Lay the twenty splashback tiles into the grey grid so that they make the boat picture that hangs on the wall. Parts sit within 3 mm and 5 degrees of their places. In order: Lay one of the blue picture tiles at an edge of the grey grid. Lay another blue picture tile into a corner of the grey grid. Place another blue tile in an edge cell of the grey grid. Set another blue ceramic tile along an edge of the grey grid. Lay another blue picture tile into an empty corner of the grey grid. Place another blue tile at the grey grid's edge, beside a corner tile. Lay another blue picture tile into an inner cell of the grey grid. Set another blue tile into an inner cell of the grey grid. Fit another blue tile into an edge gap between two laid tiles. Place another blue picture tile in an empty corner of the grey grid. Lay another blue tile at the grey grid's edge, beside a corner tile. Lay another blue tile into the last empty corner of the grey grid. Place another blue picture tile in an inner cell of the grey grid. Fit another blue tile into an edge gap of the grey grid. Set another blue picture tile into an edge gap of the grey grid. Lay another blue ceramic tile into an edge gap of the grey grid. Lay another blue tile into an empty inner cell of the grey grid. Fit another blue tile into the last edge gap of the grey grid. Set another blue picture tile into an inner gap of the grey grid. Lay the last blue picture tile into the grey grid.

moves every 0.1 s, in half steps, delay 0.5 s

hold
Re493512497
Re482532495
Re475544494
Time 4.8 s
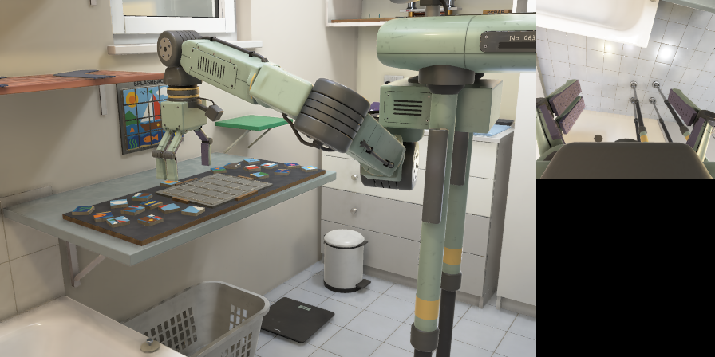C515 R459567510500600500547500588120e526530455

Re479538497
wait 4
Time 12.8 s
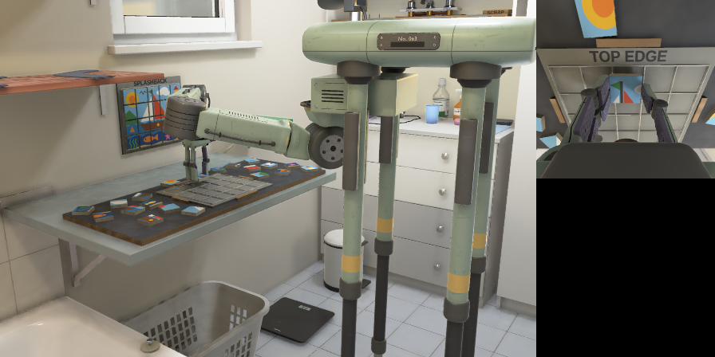C515 R443606660500600499562501579046e449547570

hold
R498508501
R496516500499500498500
R496516500
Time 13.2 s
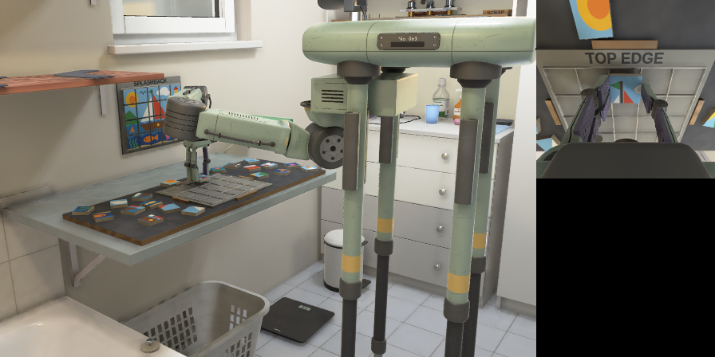C515 R444606661500600501562500579046e449548571

R497512499
R500508500
R500506500500500500513
R500502500
hold
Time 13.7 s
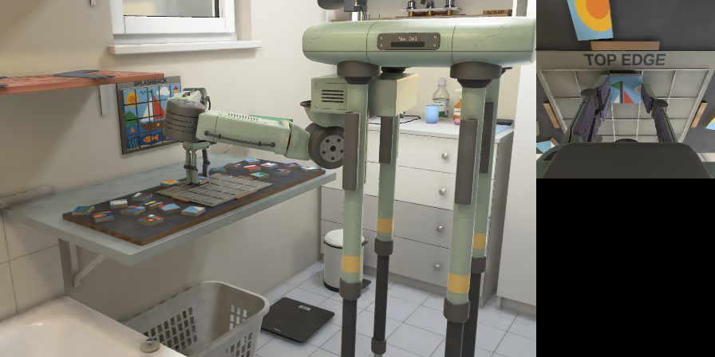C515 R443609661501600500562500579046e449549571

hold
R500498500
R500488500
R498478501
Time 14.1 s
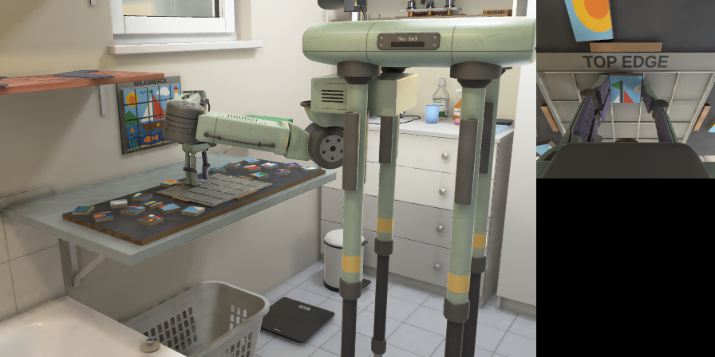C515 R443610661501600500562500579051e449550571

R486470504500498500500
R468472509e503482512
R437482516498496501500
R414494521501494502500
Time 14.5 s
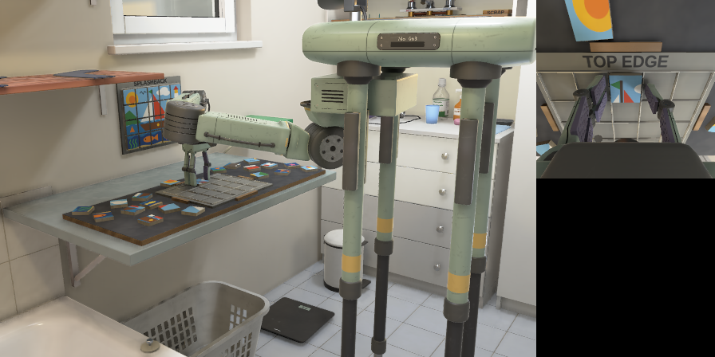C515 R443610661501600500562500579060e449550571

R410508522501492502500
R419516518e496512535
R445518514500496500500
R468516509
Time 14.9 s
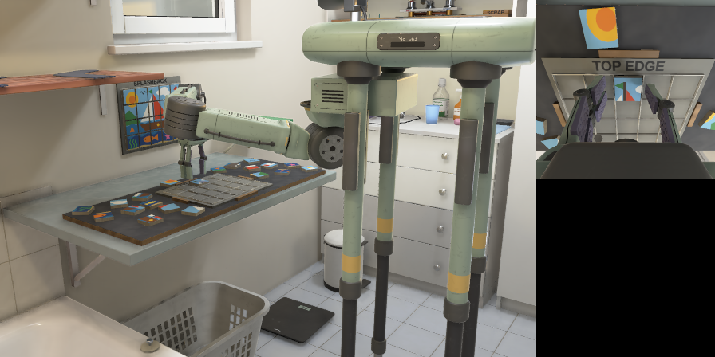C515 R440605662501600500561499579060e449548572

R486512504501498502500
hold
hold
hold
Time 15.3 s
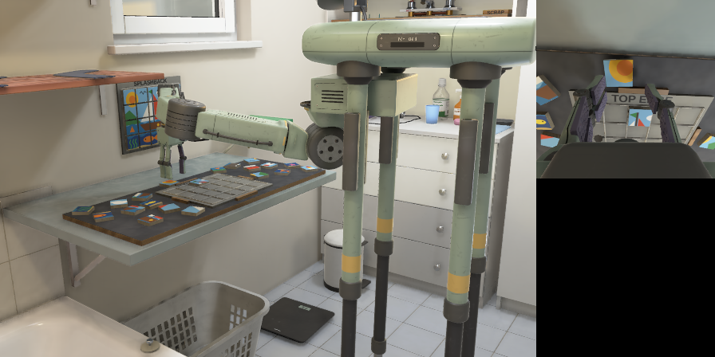C515 R421606667501600500557500582060e448550580

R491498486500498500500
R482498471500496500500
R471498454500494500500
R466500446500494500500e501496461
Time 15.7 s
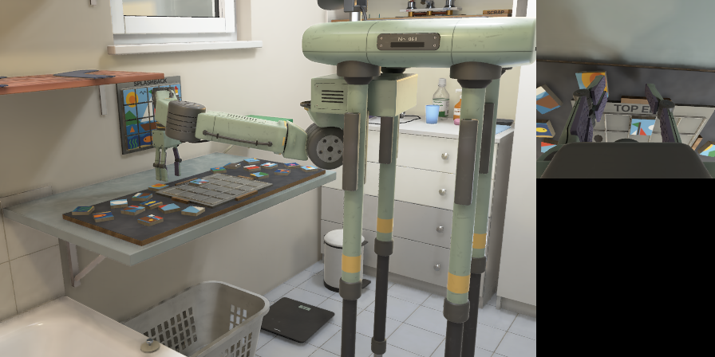C515 R419608668500600500556499583060e448551582

R471502454500494500500
R483502473
R494502490
hold
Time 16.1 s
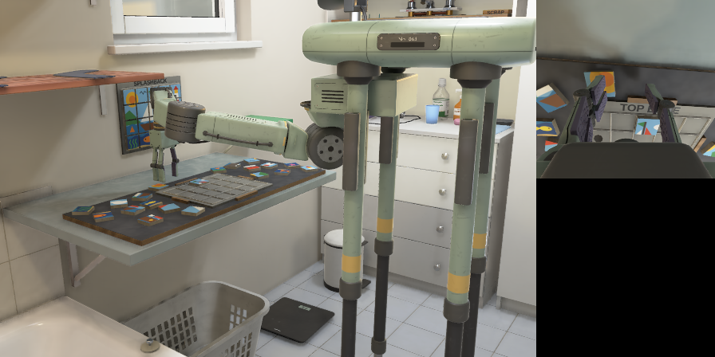C515 R416607664500600500555500584060e448551580

hold
hold
R500512500498502501500
R500524500498504501500
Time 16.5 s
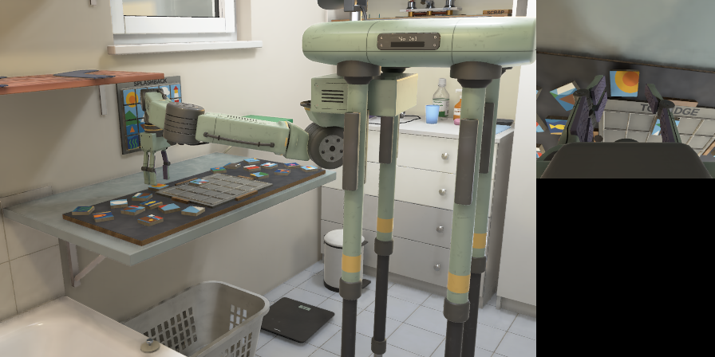C515 R412608656500600501552499585060e448551573

R500524500
R500516500500502500481
hold
R500504500
hold
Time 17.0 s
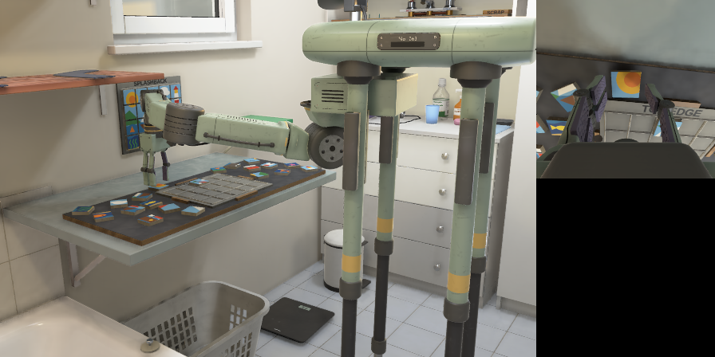C515 R411609656500600500553500585060e448552573

hold
hold
hold
R500500500500500500492
